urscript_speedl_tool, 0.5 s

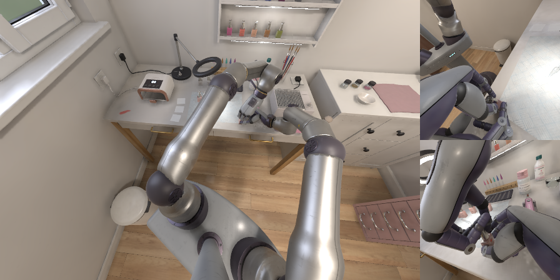R 191 646 532, -84 54 4, 4 0 100, 26, tips 16 31 137, 24 73 138, 6 73 137, -11 28 76. L 186 614 530, 0 98 21, 63 -16 76, 0, tips 16 -36 136, 23 -63 138, 5 -35 95, -11 -30 84. Camera 678, 0 86 52, 100 0 0

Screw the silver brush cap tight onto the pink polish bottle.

speedl(in_tool([0.000, 0.000, 0.000, 0.00, 0.00, 0.00]), a=5) # right
rq_move(227) # right
set_thumb([0.000, -0.011, 0.004]) # right
set_index([0.002, 0.007, 0.002]) # right
set_middle([0.000, 0.005, 0.004]) # right
set_ring([0.000, 0.001, -0.006]) # right
speedl(in_tool([0.003, -0.004, -0.001, -0.20, -0.19, 1.28]), a=5) # left
rq_move(255) # left
set_thumb([0.002, -0.005, -0.001]) # left
set_index([0.000, 0.000, 0.000]) # left
set_middle([0.000, 0.004, -0.012]) # left
set_ring([0.000, 0.003, -0.016]) # left
